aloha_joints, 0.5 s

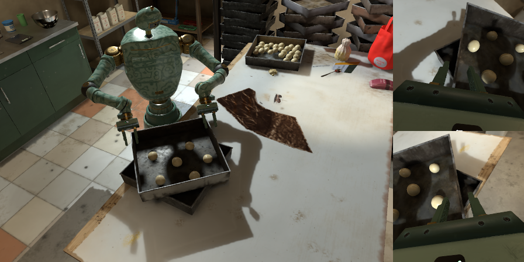R joints 87 37 -78 84 -159 69 38, 727 -213 186, 76 2 -65, 1 -100 -2, 45. L joints 76 35 -62 86 56 -77 -109, 722 219 185, 75 -2 -66, 1 -100 4, 44. Torso joints 260. Base. Camera 1906 -80 1211, -74 14 -66, 23 97 -6
[1.334, 0.610, -1.082, 1.493, 0.978, -1.337, -1.898, 0.40, 1.519, 0.639, -1.368, 1.467, -2.771, 1.208, 0.658, 0.41, 0.260, 0.000, 0.000, 0.000]

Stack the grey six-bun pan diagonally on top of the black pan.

[1.435, 0.763, -1.012, 1.691, 1.216, -1.542, -1.860, 0.60, 1.657, 0.809, -1.332, 1.678, -2.670, 1.376, 0.552, 0.60, 0.260, 0.000, 0.000, 0.000]
